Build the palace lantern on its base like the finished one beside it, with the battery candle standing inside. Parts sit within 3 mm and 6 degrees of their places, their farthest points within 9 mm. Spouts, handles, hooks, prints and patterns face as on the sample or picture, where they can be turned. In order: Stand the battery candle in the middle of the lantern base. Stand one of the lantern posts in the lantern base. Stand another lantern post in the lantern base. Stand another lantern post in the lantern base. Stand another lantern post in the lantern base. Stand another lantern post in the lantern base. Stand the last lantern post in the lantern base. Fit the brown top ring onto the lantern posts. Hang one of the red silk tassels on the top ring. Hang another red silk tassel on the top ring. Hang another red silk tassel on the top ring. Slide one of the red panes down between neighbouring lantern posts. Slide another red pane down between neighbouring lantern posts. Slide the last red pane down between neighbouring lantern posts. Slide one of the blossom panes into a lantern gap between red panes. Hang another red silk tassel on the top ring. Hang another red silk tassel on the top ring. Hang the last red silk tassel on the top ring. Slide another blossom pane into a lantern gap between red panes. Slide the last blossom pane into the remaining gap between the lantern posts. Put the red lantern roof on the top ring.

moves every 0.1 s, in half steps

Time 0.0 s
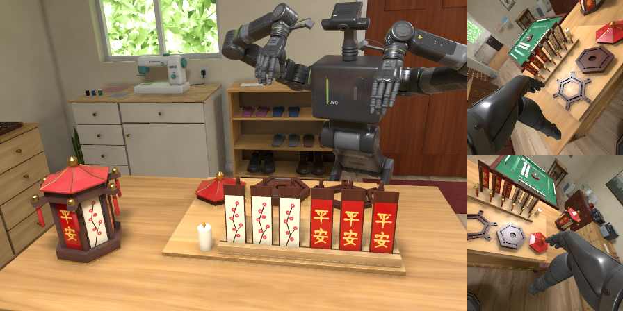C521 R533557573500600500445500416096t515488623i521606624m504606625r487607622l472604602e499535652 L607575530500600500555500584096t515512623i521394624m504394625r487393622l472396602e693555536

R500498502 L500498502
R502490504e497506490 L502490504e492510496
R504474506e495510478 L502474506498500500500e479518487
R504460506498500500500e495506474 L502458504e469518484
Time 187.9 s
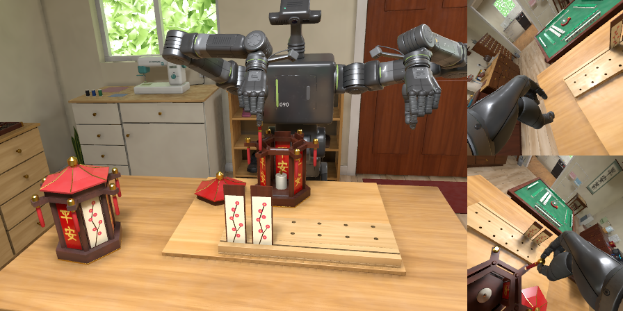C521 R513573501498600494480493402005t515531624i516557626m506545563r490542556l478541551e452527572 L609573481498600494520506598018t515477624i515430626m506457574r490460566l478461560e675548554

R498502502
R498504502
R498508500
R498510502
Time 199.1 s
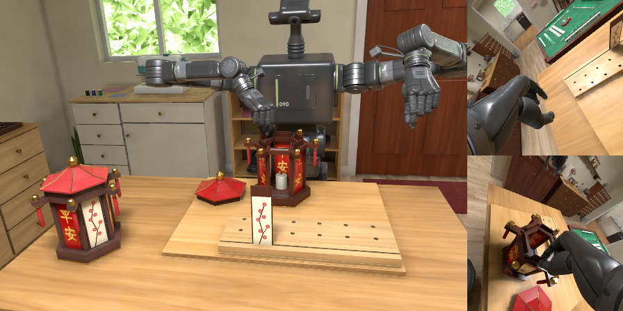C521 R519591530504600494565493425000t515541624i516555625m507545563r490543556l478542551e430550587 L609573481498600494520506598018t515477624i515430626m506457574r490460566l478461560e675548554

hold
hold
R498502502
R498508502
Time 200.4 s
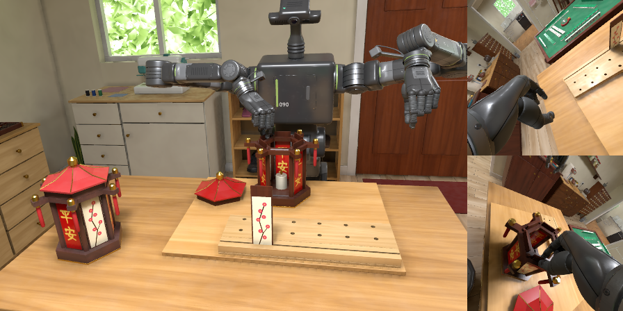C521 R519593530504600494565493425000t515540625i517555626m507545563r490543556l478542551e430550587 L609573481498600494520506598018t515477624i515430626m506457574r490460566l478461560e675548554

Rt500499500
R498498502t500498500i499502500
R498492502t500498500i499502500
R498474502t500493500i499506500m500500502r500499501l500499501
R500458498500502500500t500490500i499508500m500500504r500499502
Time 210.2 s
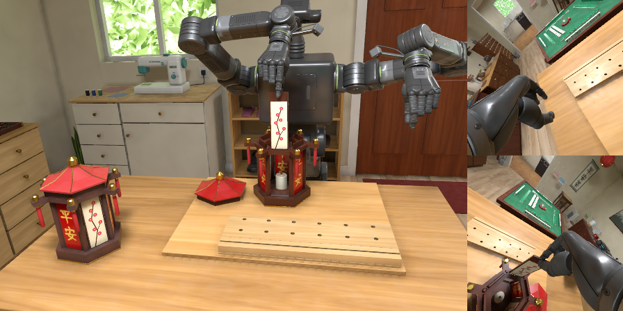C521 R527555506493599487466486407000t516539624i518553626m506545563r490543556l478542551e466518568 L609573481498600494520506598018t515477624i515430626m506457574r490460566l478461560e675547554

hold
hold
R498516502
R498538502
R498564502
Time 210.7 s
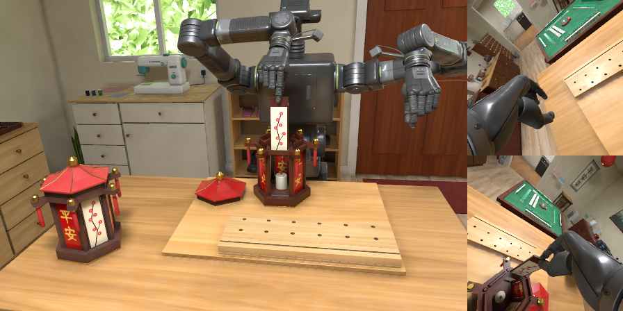C521 R527560506493599487466485407000t516539624i518553626m506545563r490543556l478542551e465520567 L609573481498600494520506598018t515477624i515430626m506457574r490460566l478461560e675547554

R498578502
R498588502
R498590502e497530482
R500586502
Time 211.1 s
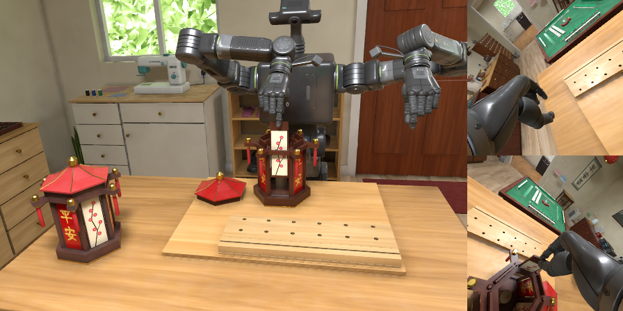C521 R527578505493599487466485407000t516539624i518553626m506545563r490543556l478542551e464526563 L609573481498600494520506598018t515477624i515430626m506457574r490460566l478461560e675547554

R500578502
R498562502
R498544504
R498520502
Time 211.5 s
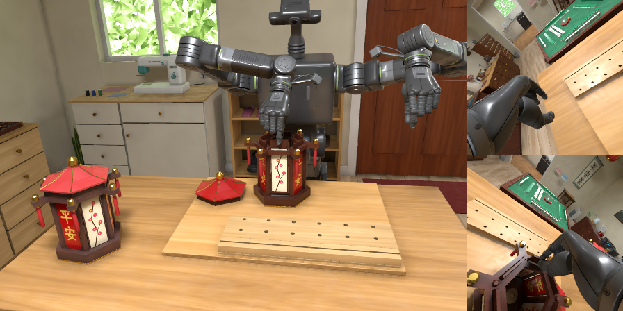C521 R527590506493599487466486407000t516539624i518553626m506545563r490543556l478542551e464532560 L609573481498600494520506598018t515477624i515430626m506457574r490460566l478461560e675547554

hold
hold
hold
R498502504
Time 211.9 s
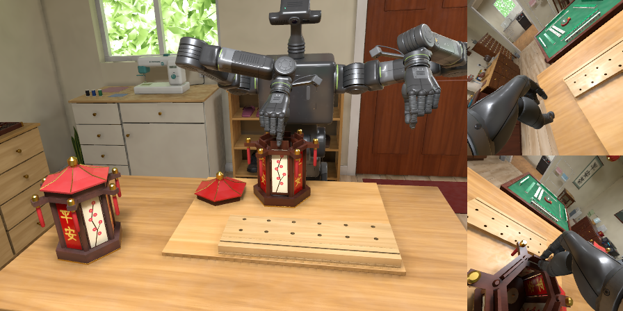C521 R527590505493599487466485407000t516539624i518553626m506545563r490543556l478542551e464532560 L609573481498600494520506598018t515477624i515430626m506457574r490460566l478461560e675547554

R498508502
R500510502
R500510502
hold
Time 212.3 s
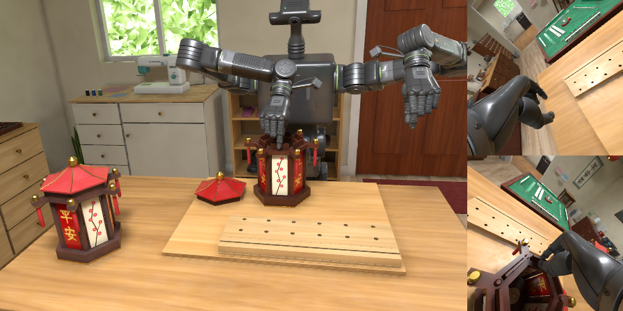C521 R527593505493599487466485407000t516539624i518553626m506545563r490543556l478542551e464533559 L609573481498600494520506598018t515477624i515430626m506457574r490460566l478461560e675547554

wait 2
Rt503509497i501489496
R498500502t501503499i500496499
Rt500499500i500501500
Rt500499500i500501500
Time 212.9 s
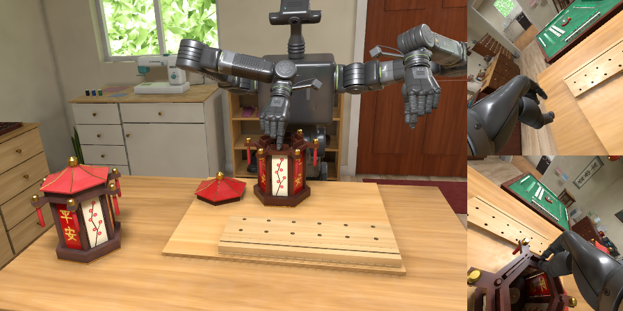C521 R527593505493599487466485407000t516538625i517554626m506545563r490543556l478542551e464533559 L609573481498600494520506598018t515477624i515430626m506457574r490460566l478461560e675547554

R498496504t500498500i500502500
R498492504t500498500i500504500
R498474504t500495499i499510500m500499502r500499501l500499501
R494454506500498500500t500490500i498518499m500499505r500499502
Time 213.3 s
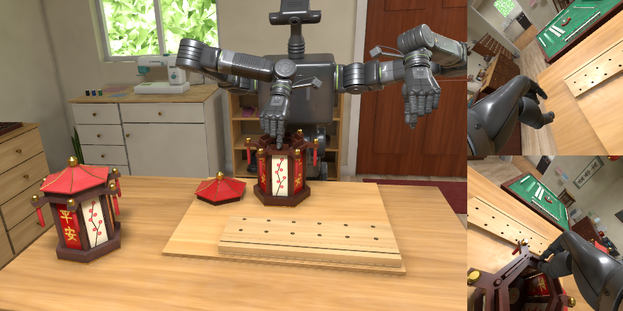C521 R527591505493599487466486407000t516535624i517556627m506545563r490543556l478542551e464533559 L609573481498600494520506598018t515477624i515430626m506457574r490460566l478461560e675548554

R467452518502492500500t500486500i498518498m500500506r500498506l501498505
R436464531502488498500t499485500i498514499m500498505r500499504l500499504
R408480543504484498500t499492500i499506500m500500506r500499507l501499506
R397496549504480498500m500500505r500499505
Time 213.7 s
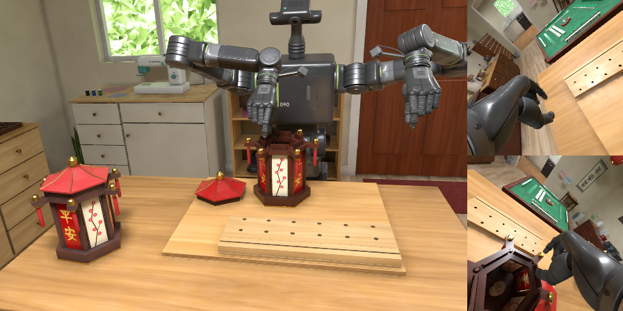C521 R516584511495599488473487405025t515519624i515575625m506543570r490541562l478540556e451532570 L609573481498600494520506598018t515477624i515430626m506457574r490460566l478461560e675547554

R397510551506480496500r500499503l501499503
R401520547506480496500m500500502r500500502e407544601
R410540543506482498500l500500501
R418562540504484500500
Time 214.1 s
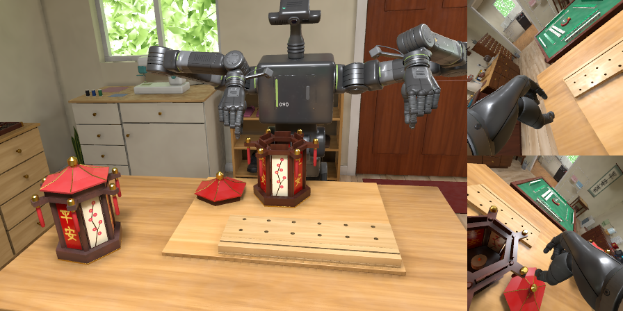C521 R496588520498600491487491401026t515519625i515575625m506544574r490540566l479539559e431541590 L609573481498600494520506598018t515477624i515430626m506457574r490460566l478461560e675547554

R430580534504486498500
R436588531502488498500
R451590523502490498500
R465586518502494500500
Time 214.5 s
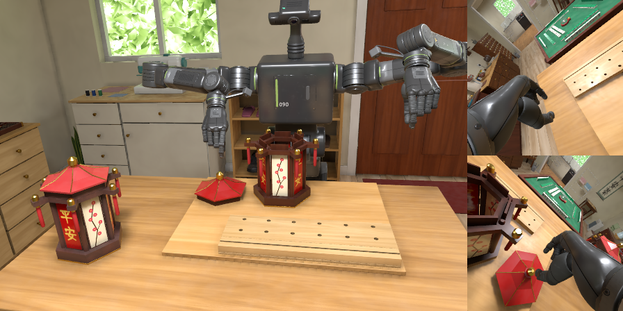C521 R483606526500600493495493400026t515519625i515575625m506544574r490541566l479539560e423555604 L609573481498600494520506598018t515477624i515430626m506457574r490460566l478461560e675548554

R481570511
R494550506500498500500e500514502
R500526502
hold
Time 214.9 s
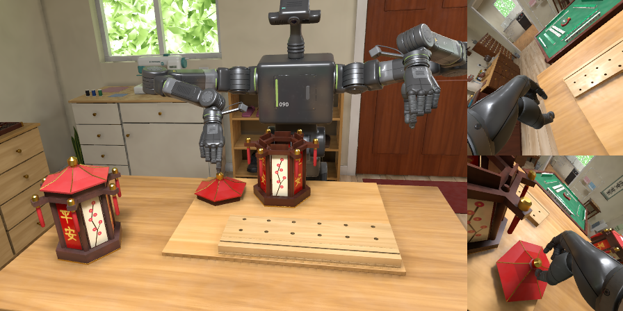C521 R481618528500600494497494400025t515519625i515575625m506544574r490541566l479539560e422559607 L609573481498600494520506598018t515477624i515430626m506457574r490460566l478461560e675547554

hold
hold
R498514500t500506500i500495500
R498528498
R500534500t500505500i500495500
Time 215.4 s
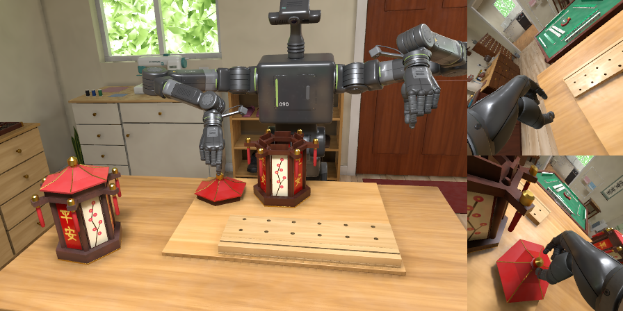C521 R481621528500600494497494400019t515523625i515572625m506544574r490541566l479539560e422560606 L609573481498600494520506598018t515477624i515430626m506457574r490460566l478461560e675547554

R500526500t500505500i500495500
R500514502t500504500i500495500
Rt500505500i500495500
Rt500500499i500495500
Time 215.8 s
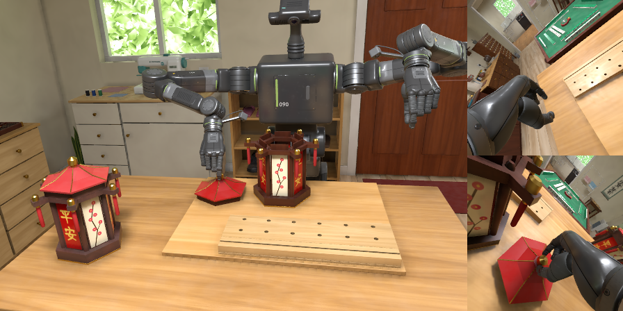C521 R481624528500600494497494400012t515528625i515566626m506544574r490541566l479539560e422561606 L609573481498600494520506598018t515477624i515430626m506457574r490460566l478461560e675547554

R500498500t500499500i500494500
Rt500504499i500496499
Rt501510498i501493497m500500498r500500498l500500498
R500496502t501513497i501492497m500500497r500500497
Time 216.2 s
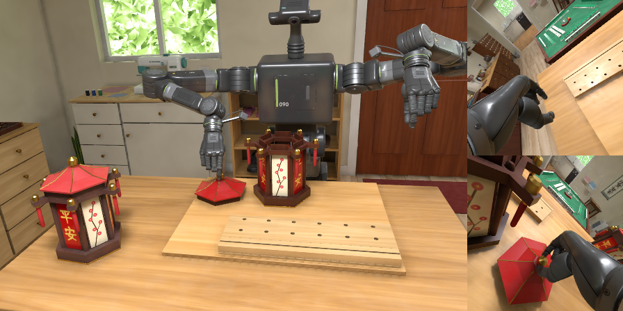C521 R481624527500600494497494400011t515528624i515563625m506544574r490541566l479539559e422561605 L609573481498600494520506598018t515477624i515430626m506457574r490460566l478461560e675547554

R500492502i501491497m500500497l501500497
R500476502m500500497r500500497
R498456502t501511497i502490497m500500497r500500497l501501497
R494426502t501512497i502489497m500500497r500500497
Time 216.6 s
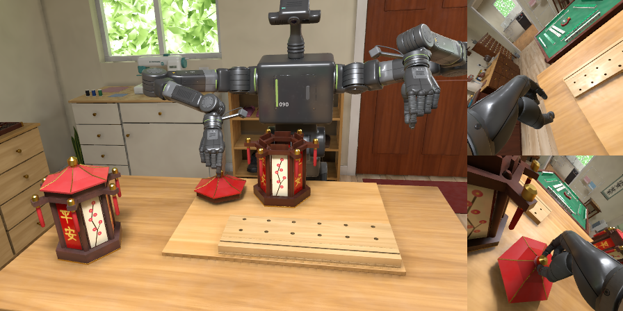C521 R480620527500600494497494400010t515529624i515563625m506544570r490540562l479539556e421560606 L609573481498600494520506598018t515477624i515430626m506457574r490460566l478461560e675547554

R492404502t501513497i502488497m500500497r500500497l500500498
R492390504t501514496i502487496m500500497r500500497l500500498e503464518
R494388504m500500497l500500498e503460514
R496386502m500500497r499501498l500501498
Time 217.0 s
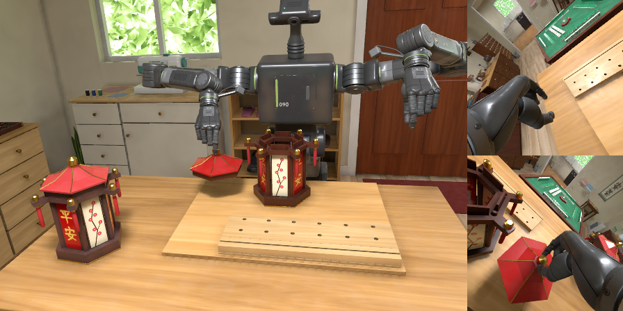C521 R479600528500600494497494400009t515530624i516563625m506544566r491540558l479540553e422554610 L609573481498600494520506598018t515477624i515430626m506457574r490460566l478461560e675547554

R500386500m500500497
R502388500500502500500
R510390501500504500500m500501498r500501499l500501499
R536404496500510502500e526438461
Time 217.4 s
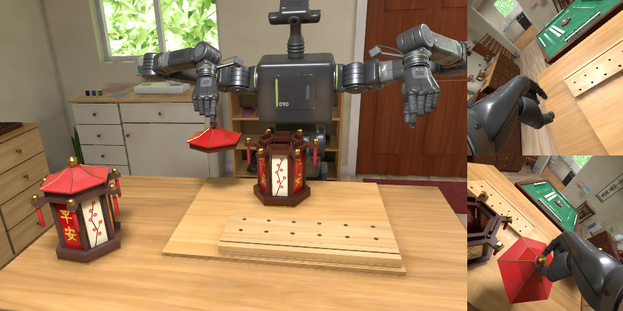C521 R479577528500600494496494400009t515530624i516563625m507544563r490541557l478541552e423546609 L609573481498600494520506598018t515477624i515430626m506457574r490460566l478461560e675547554

R565426491500518502500e541424440
R593456487500526500500t502514496r500501499e558420419
R605482484502532500500e573420410
R613494482500532500500e589422405
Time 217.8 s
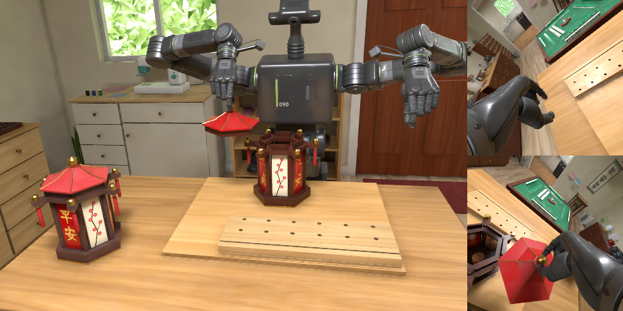C521 R496567525499600494480494402010t515530624i516563625m507545562r490542556l478542551e434530594 L609573481498600494520506598018t515477624i515430626m506457574r490460566l478461560e675547554

R611498484500532500500e601430409
R611500486500532500500e609440416
R607498486500532500500e618448424
R597504487498528498500e612464436
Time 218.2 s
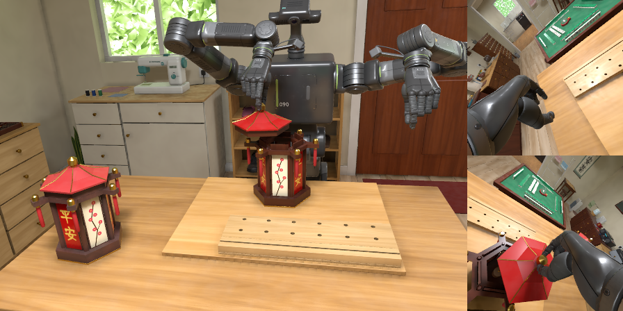C521 R518567521497600495458494409010t515530624i516563625m507545562r490543556l478542551e456517576 L609573481498600494520506598018t515477624i515430626m506457574r490460566l478461560e675547554

R581514490498524498500e597478449
R546524496498516498500
R518526501
R500516502
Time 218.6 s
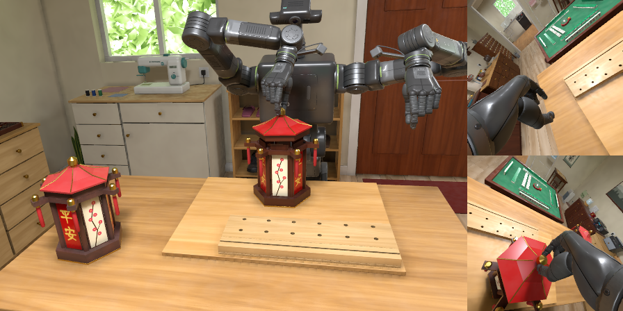C521 R530572519497600495447494415010t515530624i516563625m507545562r490543556l478542551e470515568 L609573481498600494520506598018t515477624i515430626m506457574r490460566l478461560e675547554

hold
R498498502500500500500
hold
R500498504
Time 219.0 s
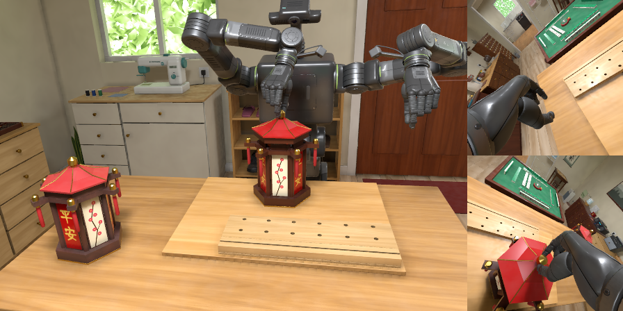C521 R530573519497600495447494415010t515530624i516563625m507545562r490543556l478542551e470515568 L609573481498600494520506598018t515477624i515430626m506457574r490460566l478461560e675547554

R498504506502500500500
R498510508502500502500
R498516508
R498518506
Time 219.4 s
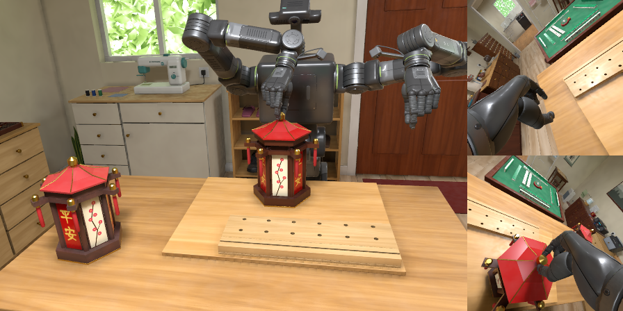C521 R530575520496600496447494415010t515530624i516563625m507545562r490543556l478542551e470516567 L609573481498600494520506598018t515477624i515430626m506457574r490460566l478461560e675547554

R498516504
R498514502
R500508502
hold
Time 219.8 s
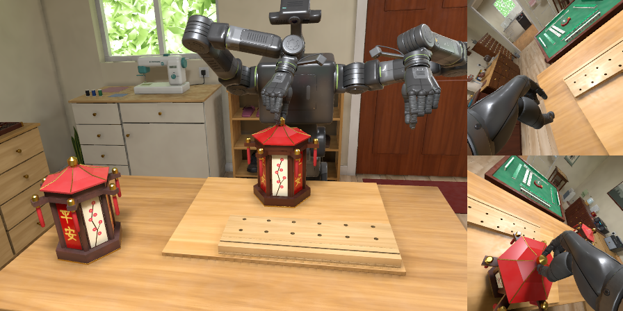C521 R530579520496600496447494415010t515530624i516563625m507545562r490543556l478542551e470517566 L609573481498600494520506598018t515477624i515430626m506457574r490460566l478461560e675547554

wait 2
R498498502t501507498i501493498
R498500502t500501500i500499500
Rt500499500i500501500
Rt500499500i500502500
R498496504t500498500i500502500
R498490504t500497500i500502500
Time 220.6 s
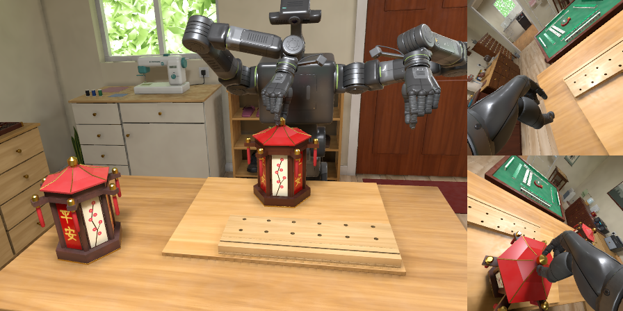C521 R530579520496600496447494415014t515527624i516566626m507545562r490543556l478542551e470517566 L609573481498600494520506598018t515477624i515430626m506457574r490460566l478461560e675547554

R498474504t500492500i500508500m500499504r500500503l500499503
R496454504t500488500i500512500m500498507r500499504
R483434509t500490500m500499509r500497504l501498506
R467426514i499506500r500498505
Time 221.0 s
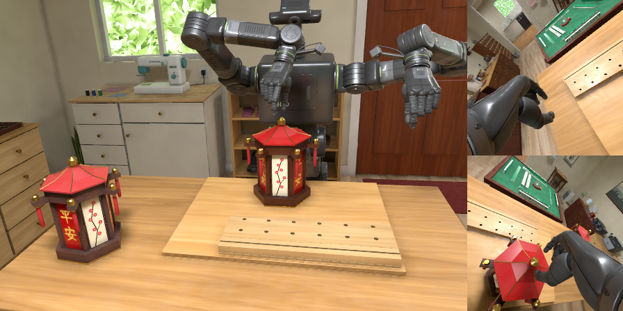C521 R528569521496600496447494415030t515516625i516578626m507543570r490540561l479540556e469515569 L609573481498600494520506598018t515477624i515430626m506457574r490460566l478461560e675547554

R436442527m500500505r500499505l500500503e447486551
R412466537r500501503l500500502
R395480545r500500502l500500502
R395484545r500500502
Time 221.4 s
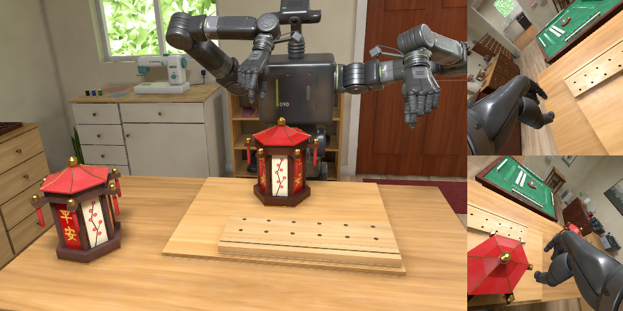C521 R511562528496600495447494415032t515514624i515579626m507543574r490540565l479539559e455515581 L609573481498600494521506598018t515477624i515430626m506457574r490460566l478461560e675547554

R402484543
R412486537e432528567
R432488528e451522555
R453492522
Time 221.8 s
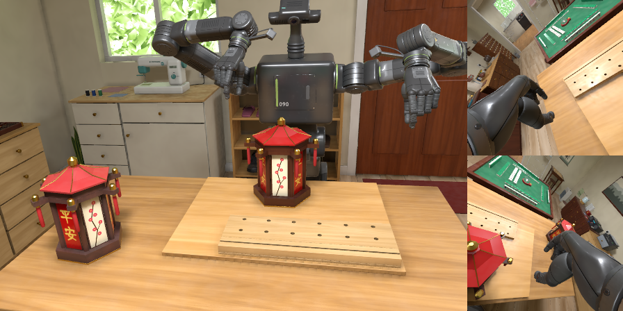C521 R494560535497600495447494415032t515514624i515579626m507543574r490540566l479539559e440521594 L609573481498600494520506598018t515477624i515430626m506457574r490460566l478461560e675547554

R475496511
hold
hold
hold
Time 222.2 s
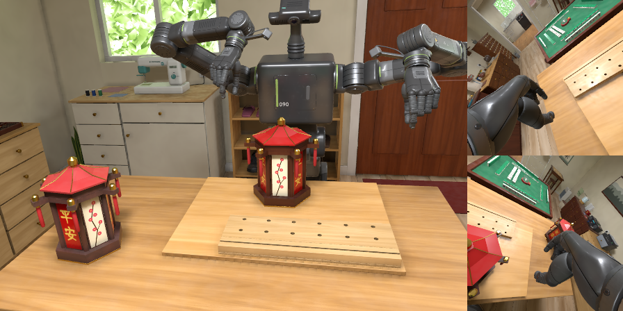C521 R493559536496600496447494415032t515514624i515579626m507543574r490540566l479539559e438522597 L609573481498600494520506598018t515477624i515430626m506457574r490460566l478461560e675547554

hold
hold
hold
hold
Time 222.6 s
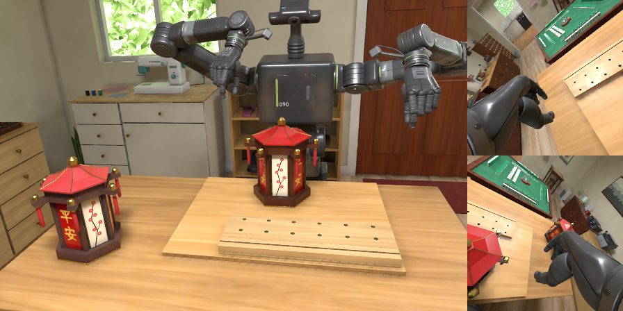C521 R493559536496600496447494415032t515514624i515579626m507543574r490540566l479539559e438522597 L609573481498600494520506598018t515477624i515430626m506457574r490460566l478461560e675547554

hold
hold
hold
hold
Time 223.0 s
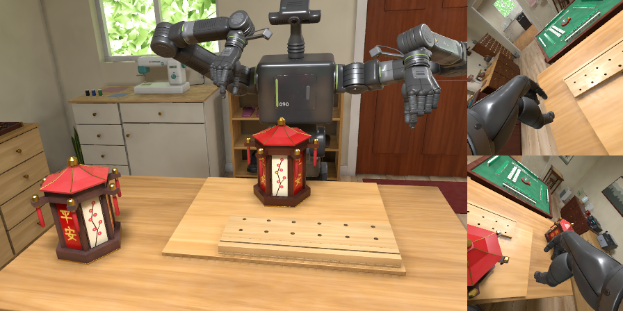C521 R493560536496600496447494415032t515514624i515579626m507543574r490540566l479539559e438522597 L609573481498600494520506598018t515477624i515430626m506457574r490460566l478461560e675547554

done
